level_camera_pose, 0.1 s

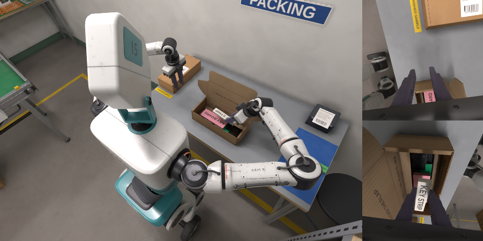R 171 850 600, -36 85 38, -72 0 -69, 29. L -92 777 809, 6 100 7, 66 -9 75, 34. Base. Camera 976, -8 81 58, 99 10 0
R543713400464585538428500431029 L477694452506600507566491575034 B500500500

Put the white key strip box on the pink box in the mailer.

R535715409461585536433500426027
